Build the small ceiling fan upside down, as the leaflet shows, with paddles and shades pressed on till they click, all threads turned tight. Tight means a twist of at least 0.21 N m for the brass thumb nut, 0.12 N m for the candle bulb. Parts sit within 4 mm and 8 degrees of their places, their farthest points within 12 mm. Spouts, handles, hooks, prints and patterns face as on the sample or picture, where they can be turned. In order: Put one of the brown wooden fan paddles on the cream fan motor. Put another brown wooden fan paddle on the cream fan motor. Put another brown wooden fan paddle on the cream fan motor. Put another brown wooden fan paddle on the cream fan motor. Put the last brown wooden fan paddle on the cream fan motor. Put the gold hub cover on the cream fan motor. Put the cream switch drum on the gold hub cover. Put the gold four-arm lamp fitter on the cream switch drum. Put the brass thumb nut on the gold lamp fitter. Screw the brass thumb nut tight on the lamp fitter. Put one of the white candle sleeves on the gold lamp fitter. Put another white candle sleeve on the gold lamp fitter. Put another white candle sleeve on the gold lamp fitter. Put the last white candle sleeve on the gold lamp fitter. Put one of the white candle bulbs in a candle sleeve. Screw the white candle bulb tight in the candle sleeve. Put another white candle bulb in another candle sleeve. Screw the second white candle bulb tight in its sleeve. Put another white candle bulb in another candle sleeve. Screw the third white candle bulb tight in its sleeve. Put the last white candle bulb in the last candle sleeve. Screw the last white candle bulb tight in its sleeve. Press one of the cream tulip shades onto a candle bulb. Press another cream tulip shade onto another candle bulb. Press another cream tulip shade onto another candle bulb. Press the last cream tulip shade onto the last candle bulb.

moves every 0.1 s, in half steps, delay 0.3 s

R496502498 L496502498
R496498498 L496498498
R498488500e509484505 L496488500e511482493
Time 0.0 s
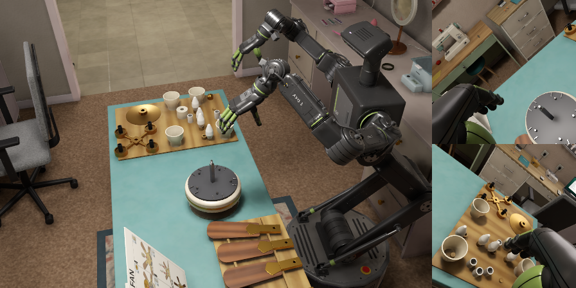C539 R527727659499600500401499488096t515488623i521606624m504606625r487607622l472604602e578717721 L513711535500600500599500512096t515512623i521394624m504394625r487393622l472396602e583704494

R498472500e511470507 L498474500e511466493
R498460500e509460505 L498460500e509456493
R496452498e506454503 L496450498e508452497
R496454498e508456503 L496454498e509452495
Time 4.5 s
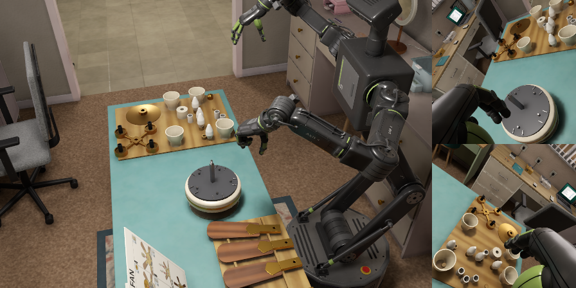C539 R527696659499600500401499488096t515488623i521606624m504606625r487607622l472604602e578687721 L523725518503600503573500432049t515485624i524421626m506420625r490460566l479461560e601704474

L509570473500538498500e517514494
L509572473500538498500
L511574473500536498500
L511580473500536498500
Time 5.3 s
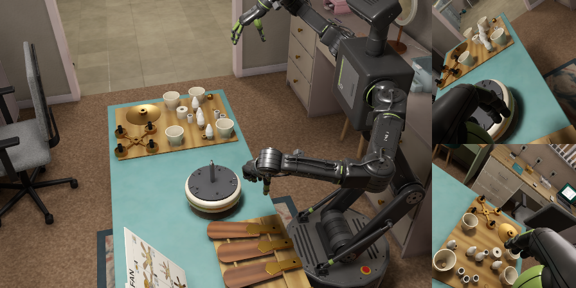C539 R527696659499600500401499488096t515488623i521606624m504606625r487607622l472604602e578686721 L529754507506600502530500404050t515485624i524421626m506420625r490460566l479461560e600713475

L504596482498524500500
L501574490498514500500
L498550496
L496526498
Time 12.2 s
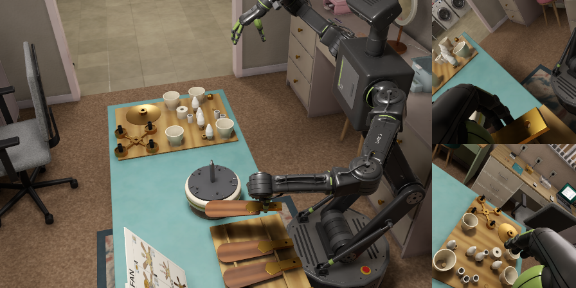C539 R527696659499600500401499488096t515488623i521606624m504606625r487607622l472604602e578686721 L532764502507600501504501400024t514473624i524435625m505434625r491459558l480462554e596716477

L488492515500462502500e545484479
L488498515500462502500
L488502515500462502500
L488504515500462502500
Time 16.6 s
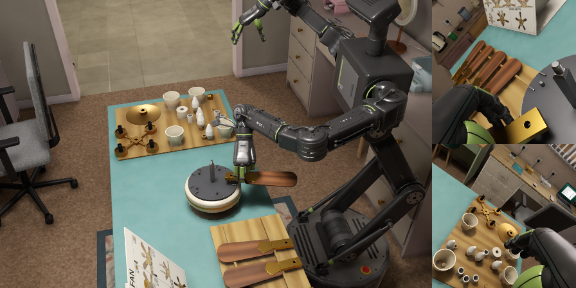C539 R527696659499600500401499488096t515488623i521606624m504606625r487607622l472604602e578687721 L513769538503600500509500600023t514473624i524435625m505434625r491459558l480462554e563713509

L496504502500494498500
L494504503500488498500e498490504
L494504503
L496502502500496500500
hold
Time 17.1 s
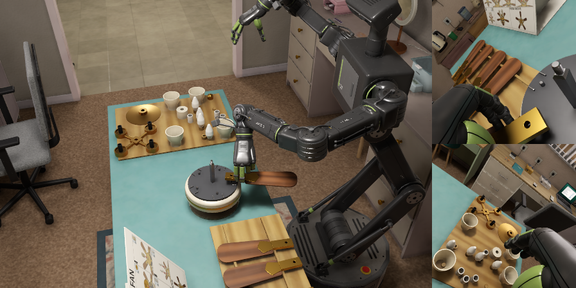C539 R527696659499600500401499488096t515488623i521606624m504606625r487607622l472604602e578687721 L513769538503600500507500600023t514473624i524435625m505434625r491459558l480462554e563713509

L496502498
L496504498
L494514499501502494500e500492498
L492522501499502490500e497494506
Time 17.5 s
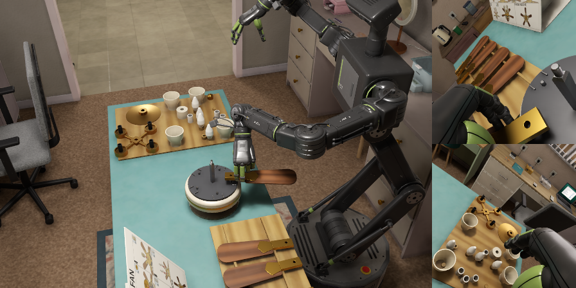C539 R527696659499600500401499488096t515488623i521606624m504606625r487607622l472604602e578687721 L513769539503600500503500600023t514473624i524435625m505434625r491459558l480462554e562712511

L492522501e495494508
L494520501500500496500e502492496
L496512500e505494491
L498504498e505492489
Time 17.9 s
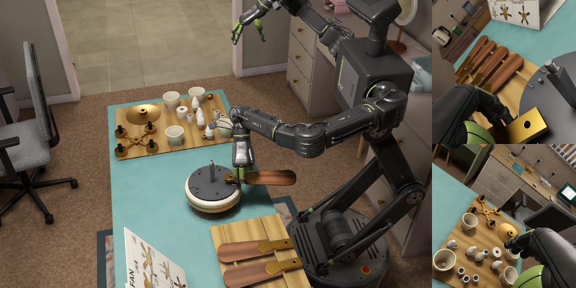C539 R527696659499600500401499488096t515488623i521606624m504606625r487607622l472604602e578686721 L512772539507600500504500600023t514473624i524435625m505434625r491459558l480462554e561712513

hold
hold
L496504500500500502500
L498506500500500504500e505490489
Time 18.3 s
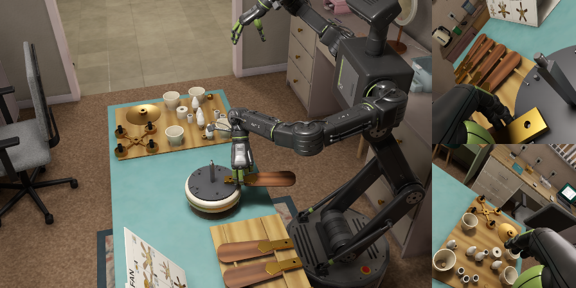C539 R527696659499600500401499488096t515488623i521606624m504606625r487607622l472604602e578687721 L512774539508600500504500600023t514473624i524435625m505434625r491459558l480462554e561711513

L498508500498500504500e503484492
L498508500498500504500e503482492
Le503486492
L498504500500498504500e503482492
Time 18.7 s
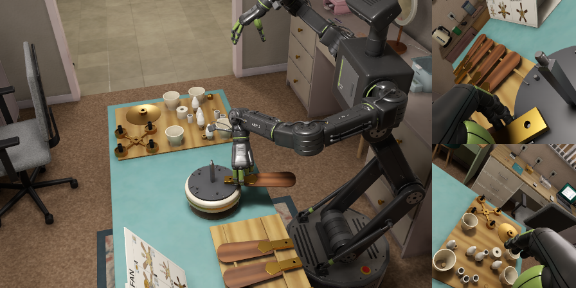C539 R527696659499600500401499488096t515488623i521606624m504606625r487607622l472604602e578686721 L512774540506600500504500600023t514473624i524435625m505434625r491459558l480462554e561711513

L498508500500498504500e503480492
L498508500500500504500e505486491
L498506500e503492492
L498508500498500502500
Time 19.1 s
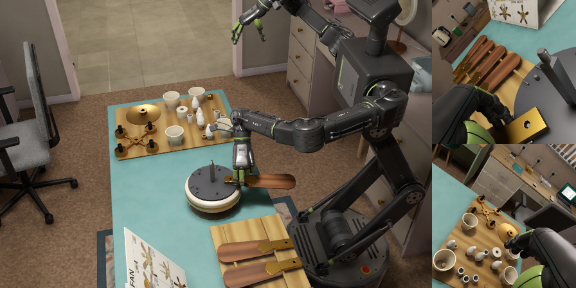C539 R527696659499600500401499488096t515488623i521606624m504606625r487607622l472604602e578686721 L512775540503600498503502600023t514473624i524435625m505434625r491459558l480462554e560708513

hold
hold
L498506498500500500500t504466487i497518494m500516493l500500501
L498504498t501488497i499506498m500506498l499500500
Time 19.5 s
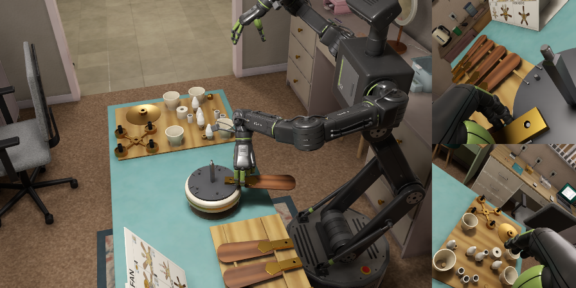C539 R527696659499600500401499488096t515488623i521606624m504606625r487607622l472604602e578686721 L512776540500600498503502600023t514473624i524435625m505434625r491459558l480462554e560707514

Lt500501500i500499500m500499500l501500500
L496500500t500503500i500497500m499497500l501500500
L494484503t500505500i500496500m499495500
L491472509500502500500t500513499i500487499m500486499r500500502l500500502
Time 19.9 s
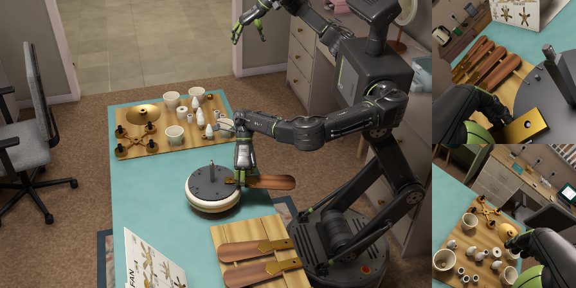C539 R527696659499600500401499488096t515488623i521606624m504606625r487607622l472604602e578687721 L512776540499600497503503600025t514474624i524434626m506433626r491459558l479462554e561707513

L481480526502504498500t501510500i500489500m501489500r499499504l500499504
L471496541506506499500t501505500i500493500m501495500r499500504l500499504
L476512536i500499500r500500504l500500502
L484518518502502498500r500500502l500500501
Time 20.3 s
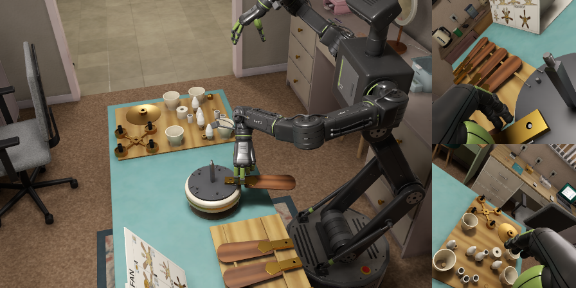C539 R527696659499600500401499488096t515488623i521606624m504606625r487607622l472604602e578687721 L512772541499600497504503600038t514480624i524428625m505426625r491459558l480462554e560705514

L491522505r500500502l500500501
L496522500r500500502
L498526500l500499501
L498534500
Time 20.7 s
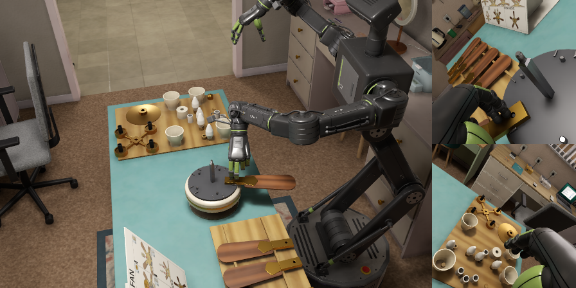C539 R527696659499600500401499488096t515488623i521606624m504606625r487607622l472604602e578687721 L508773548500600500507500600049t515485624i524421625m506421625r490459563l479462558e558707520

L498540500i499500501r500501501
L498544498e505506489
L498544498m501500502
hold
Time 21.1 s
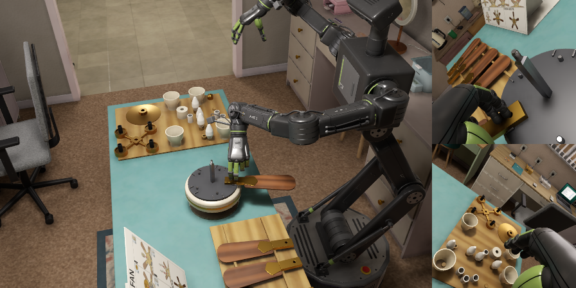C539 R527696659499600500401499488096t515488623i521606624m504606625r487607622l472604602e578686721 L508774548499600498506502600049t515485624i524422625m506421624r490459565l479461559e557708521

L500544500508502497500
hold
hold
L500516500i501498501m502498503
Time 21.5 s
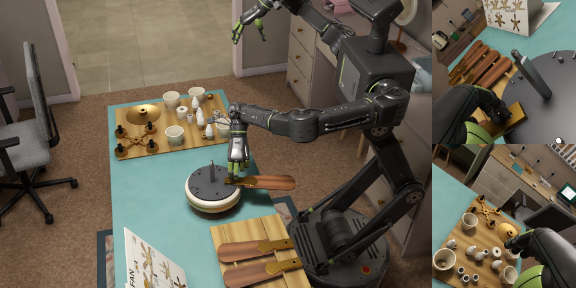C539 R527696659499600500401499488096t515488623i521606624m504606625r487607622l472604602e578686721 L507774548499600496506504600048t515485624i523423625m506423624r490460566l479461559e557707522

L500486500
L498444498i500499501e511444475
L498404498i500501500e512406485
L502390502m499501498e517390496
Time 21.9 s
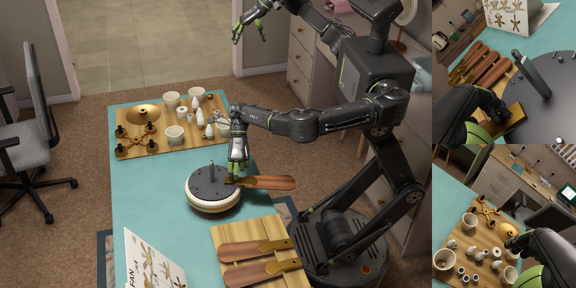C539 R527696659499600500401499488096t515488623i521606624m504606625r487607622l472604602e578686721 L508774548499600497507503600049t515485624i524422625m506422625r490460566l479461559e557707522

L502400502e520402500
L496426500e520424502
L494452495e518444500
L494478495e512464497
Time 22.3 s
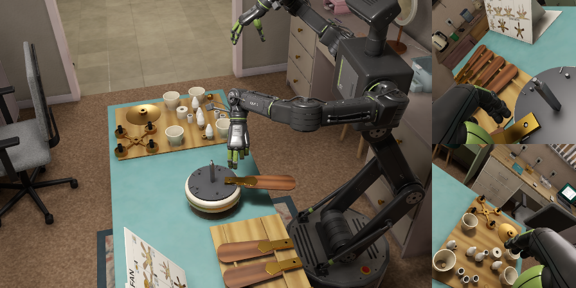C539 R527696659499600500401499488096t515488623i521606624m504606625r487607622l472604602e578686721 L508753548499600500507500600049t515485624i524422626m507421626r490460566l479461559e560687521

L494496497
hold
hold
B501500500
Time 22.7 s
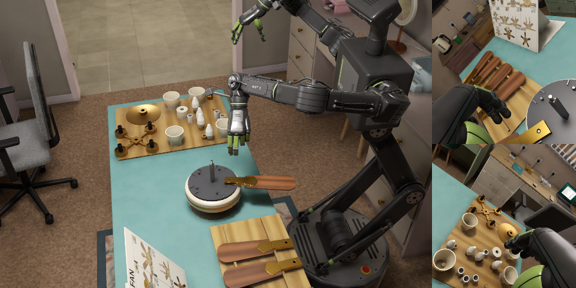C539 R527696659499600500401499488096t515488623i521606624m504606625r487607622l472604602e578686721 L508744548500600500507500600049t515485624i524422626m507422625r490460566l479461559e561680523

B507498504
B519495510
B532492516
B541490520
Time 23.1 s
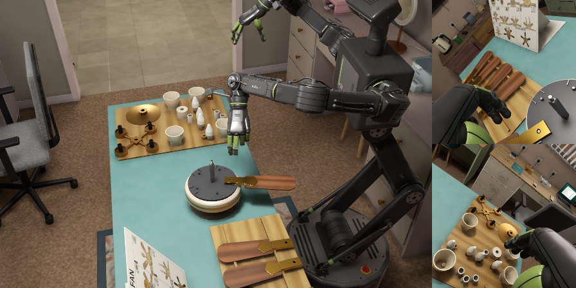C539 R527696659499600500401499488096t515488623i521606624m504606625r487607622l472604602e578686721 L508744548500600500507500600049t515485624i524422626m507422625r490460566l479461559e561680523

B545489522
B544490522
B537491519
B526494513
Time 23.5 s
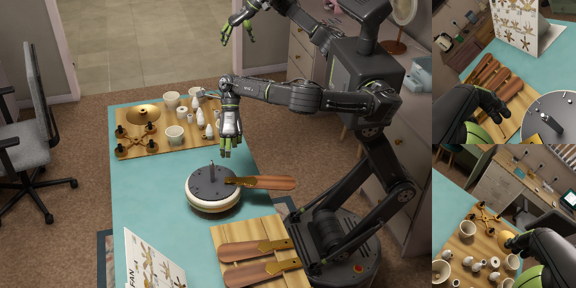C539 R512696656499600500401499484096t515488623i521606624m504606625r487607622l472604602e560686720 L498744544500600500503500600049t515485624i524422626m507422625r490460566l479461559e552681521

B512497506
hold
hold
hold
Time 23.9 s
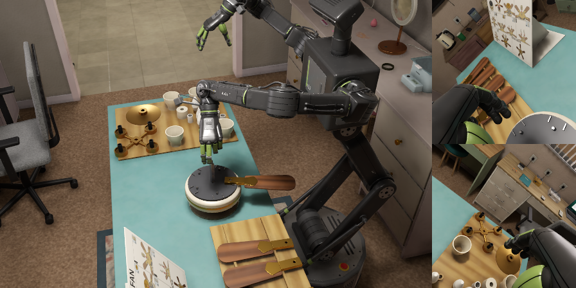C539 R491697650499600500402499478096t515488623i521606624m504606625r487607622l472604602e536686717 L483744538500600500497500600049t515485624i524422626m507422625r490460566l479461559e540680517

hold
hold
hold
hold
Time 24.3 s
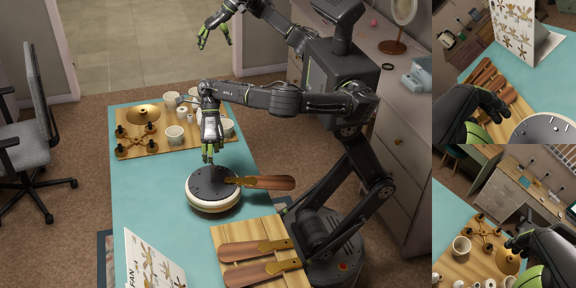C539 R493696650499600500402498478096t515488623i521606624m504606625r487607622l472604602e537686717 L485743538500600500497500600049t515485624i524422626m507422625r490460566l479461559e540680518

hold
hold
L503492492500508500500t500501500i500499499m500499500
L508484487500518500500
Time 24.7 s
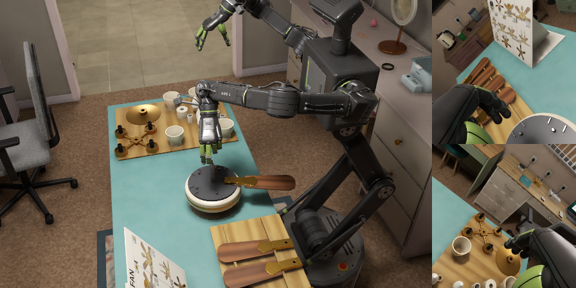C539 R492696650499600500402499478096t515488623i521606624m504606625r487607622l472604602e536686717 L484744538500600500497500600049t515485624i524422626m507422625r490460566l479461559e540680518

L514488479500528500500i500499500
L519502474500534500500
L521510472502538500500
L521516474502538500500
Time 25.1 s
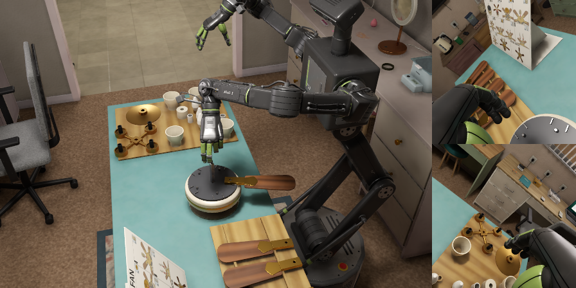C539 R492696650499600500402499478096t515488623i521606624m504606625r487607622l472604602e536686717 L485742537500600500503500600050t515486624i524421625m507421625r490460566l479461559e542679515

L521520474500538500500
L521520474500538500500e552494446
L523520474500538502500e556496446
L523522474502538500500e559504444
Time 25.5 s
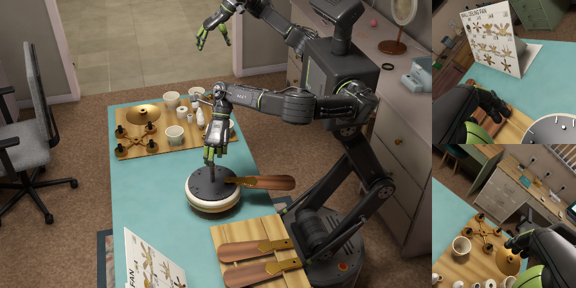C539 R492696650499600500402499478096t515488623i521606624m504606625r487607622l472604602e536686717 L491743531499600501534500594050t515486624i524421625m507421625r490460566l479461559e552678501

L523524474502538500500e561510444
L521524472500538500500e562512449
R496504498 L521526472500538500500e566516449
L521526474502538500500e568518453
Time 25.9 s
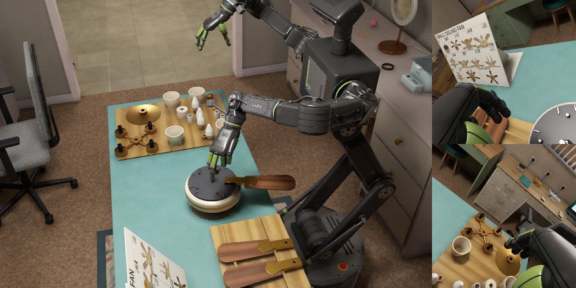C539 R492696650499600500402499478096t515488623i521606624m504606625r487607622l472604602e536686717 L497747526499600501559500580050t515486624i524421625m507421625r490460566l479461559e562679490

L523526474502538500500e574520454
L523524474500536500500e575524456
L523524474500536500500e577536458
L521524476502538500500e581544461
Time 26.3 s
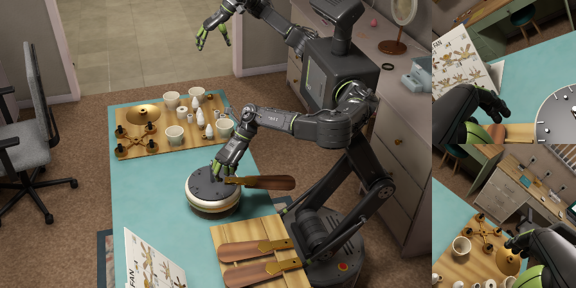C539 R492696650499600500402499478096t515488623i521606624m504606625r487607622l472604602e536686717 L501751521499600502578500563050t515486624i524421625m507421625r490460566l479461559e571682483

L521526474502538500500e582542467
L521524474500538500500
L523526474500538500500
L523524474502538500500e578540483
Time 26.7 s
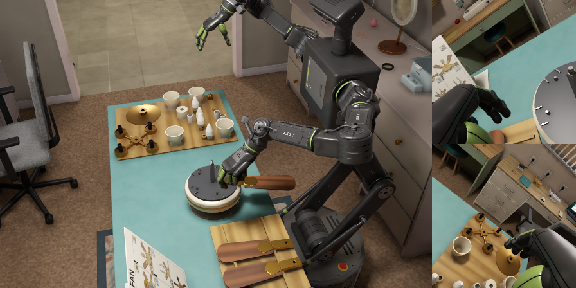C539 R492696650499600500402499478096t515488623i521606624m504606625r487607622l472604602e536687717 L507756515499600503594500535050t515486624i524421625m507421625r490460566l479461559e588692474

L523526474502538498500e572538488
L521524472500538500500
L521524474500540500500
L521524476500540500500
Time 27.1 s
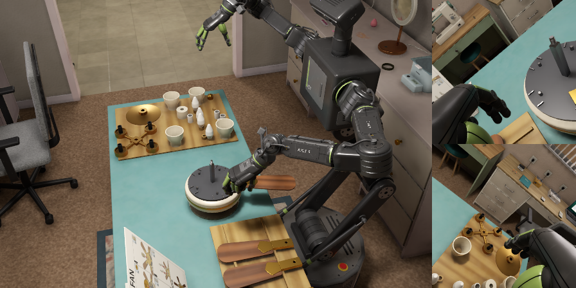C539 R492696650499600500402499478096t515488623i521606624m504606625r487607622l472604602e536686717 L512761511500600504599500510050t515486624i524421625m507421625r490460566l479461559e598697471

L521526474500538500500
L523526474500538498500
L523524474500540498500
L521524474500540500500
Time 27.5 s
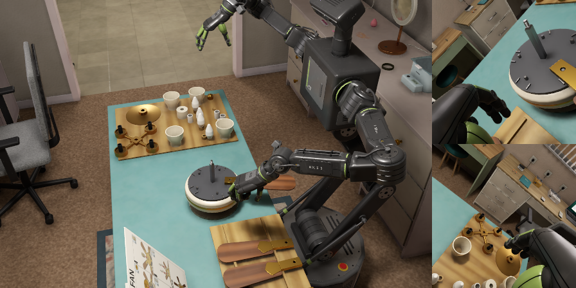C539 R492696650499600500402499478096t515488623i521606624m504606625r487607622l472604602e536687717 L518765505501600504598500481050t515486624i524421625m507421625r490460566l479461559e607701470

L521524476500540500500
L523526476500540498500
L523526476500538498500
L521526476500538500500
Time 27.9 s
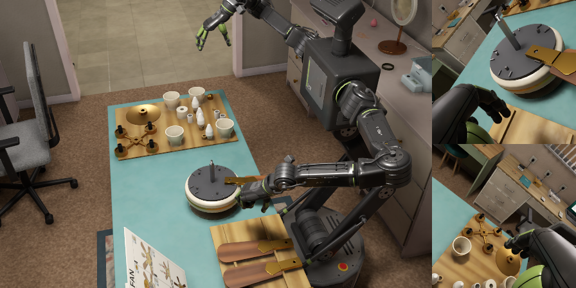C539 R492696650499600500402499478096t515488623i521606624m504606625r487607622l472604602e536687717 L524771499502600504587500451050t515486624i524421625m507421625r490460566l479461559e611704470

L521524474500540500500
L521524474500540498500
L521524476500538498500
L523526476500538498500
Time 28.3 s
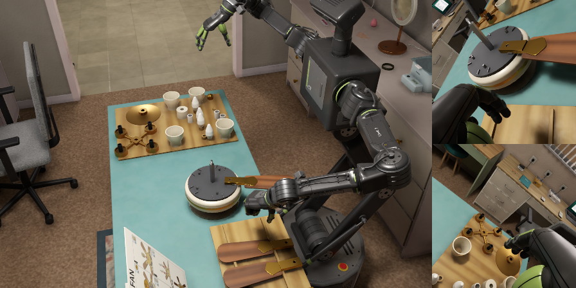C539 R492696650499600500402499478096t515488623i521606624m504606625r487607622l472604602e536687717 L529776494504600504570500428050t515486624i524421625m507421625r490460566l479461559e609705470

L523526476500540498500
L521524476500540498500
L521524476500538500500
L519522478500534500500
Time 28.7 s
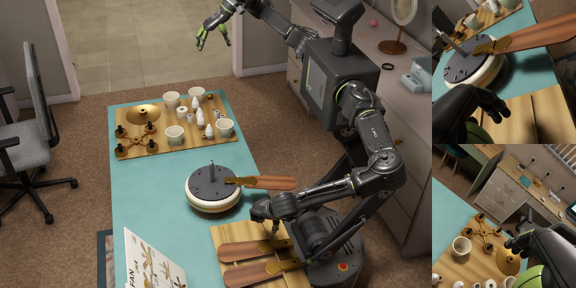C539 R492696650499600500402499478096t515488623i521606624m504606625r487607622l472604602e536687717 L534780489506600503549500413050t515486624i524421625m507421625r490460566l479461559e606705470

L514518483500526498500
L509512489500518498500
L503508494
L498504498
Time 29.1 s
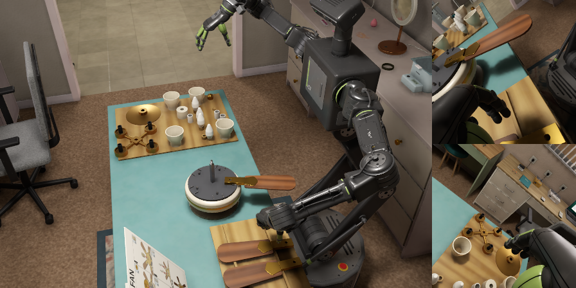C539 R492696650499600500402499478096t515488623i521606624m504606625r487607622l472604602e536687717 L540785484506600502521500402050t515486624i524421625m507421625r490460566l479461559e600707471

L496504500498500500500
hold
L498502500
L498504500
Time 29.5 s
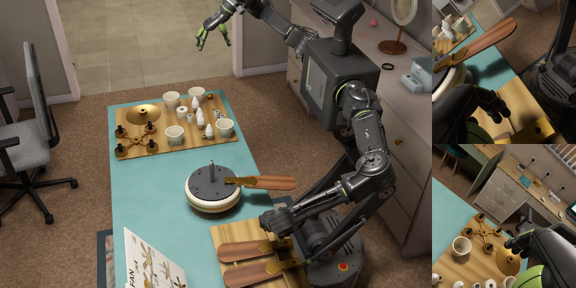C539 R492696650499600500402499478096t515488623i521606624m504606625r487607622l472604602e536687717 L541785483507600502515501401050t515486624i524421625m507421625r490460566l479461559e600707471

L498518500
L498536502
L498544504
L496544502500500498500
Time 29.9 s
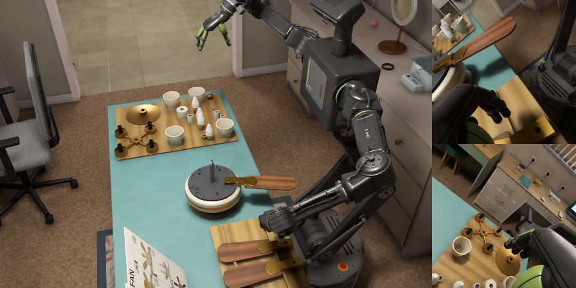C539 R492696650499600500402499478096t515488623i521606624m504606625r487607622l472604602e536687717 L541786483507600501515500401050t515486624i524421625m507421625r490460566l479461559e600707471

L496536500
L496526500
L498514500
L498506498
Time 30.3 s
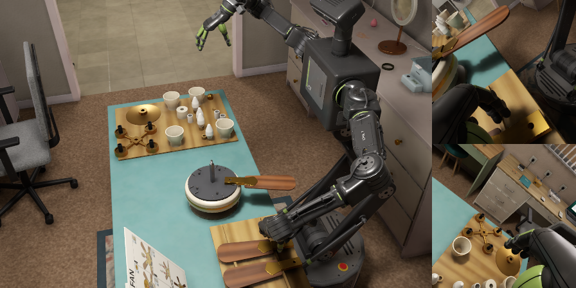C539 R492696650499600500402499478096t515488623i521606624m504606625r487607622l472604602e536687717 L541795484508600501515500401050t515486624i524421625m507421625r490460566l479461559e596710471

hold
hold
Lt500495500i500505500m500505500
hold
Lt500495500i500505500m500505500
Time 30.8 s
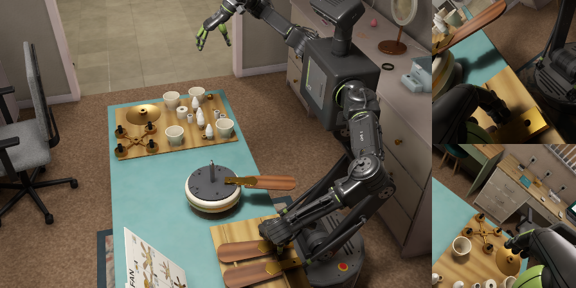C539 R492696650499600500402499478096t515488623i521606624m504606625r487607622l472604602e536687717 L541797484508600501515500401050t515486624i524421625m507421625r490460566l479461559e595711471

Lt500496500i500505500m500505500
Lt500496500i500505500m500505500
Li500505500m500505500
Lt500496500i500506500m500505500
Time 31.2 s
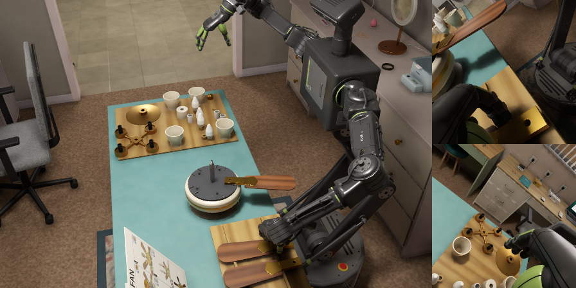C539 R492696650499600500402499478096t515488623i521606624m504606625r487607622l472604602e536687717 L541797484508600501515500401038t515480624i524427625m507427625r490460566l479461559e595711471

Lt500496500i500506500m500505500
Lt500496500i500506500m500505500
Lt500499500i500501500m499500500
Lt501483495i498508497m499507497r500500499l500500499
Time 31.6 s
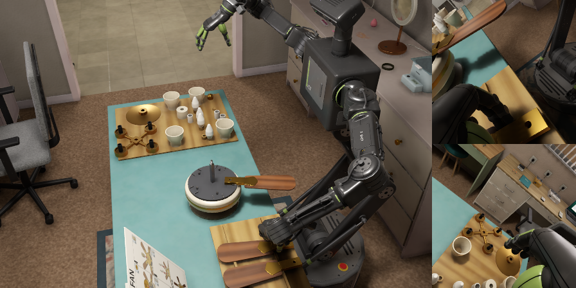C539 R492696650499600500402499478096t515488623i521606624m504606625r487607622l472604602e536687717 L541797484508600501515500401028t515477624i524434626m507433625r490460566l479461559e595711471

L498504500t503466487i497516494m499514493r500500497l501500497
Lt505456480i497522491m499520490
Lt505458481i497523491r500500497l501499497
Lt505458480i497524490m500521490r500500497
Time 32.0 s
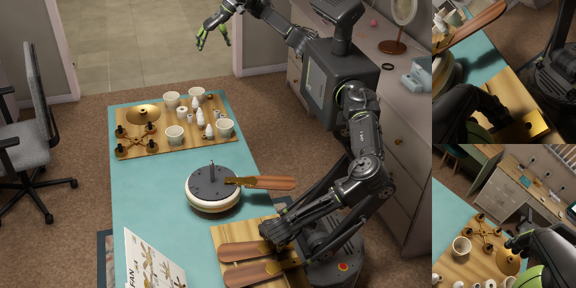C539 R492696650499600500402499478096t515488623i521606624m504606625r487607622l472604602e536687717 L541797484508600501515500401025t515475624i523435625m506434625r490460565l478461559e595711471

Ll500500498
Lr500500497l500500498
Li495523491l501502499
hold
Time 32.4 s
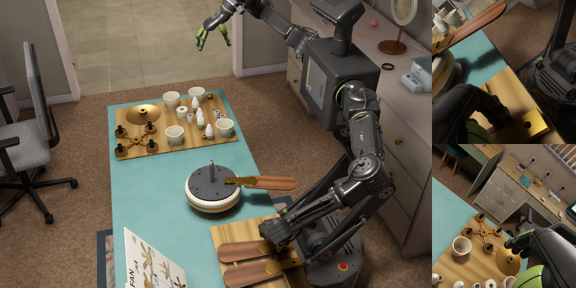C539 R492696650499600500402499478096t515488623i521606624m504606625r487607622l472604602e536687717 L541797484508600501515500401024t515474624i525436625m508435625r490460561l479460555e595711471

hold
Lt507458480
hold
hold
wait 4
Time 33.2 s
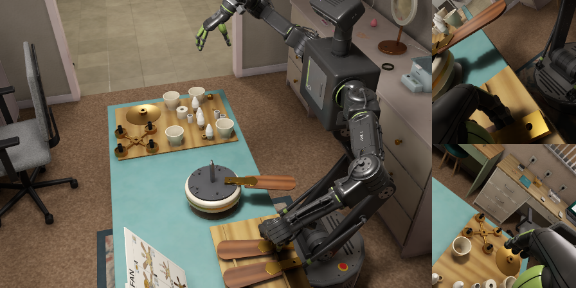C539 R492696650499600500402499478096t515488623i521606624m504606625r487607622l472604602e536687717 L541797484508600501515500401024t515474624i525436625m508435625r490460559l480462554e595711471

L496478500e527482495
L494450499
L485428506502498500500
L472418517502496502500
L446428530500490502500
L423448544500486502500
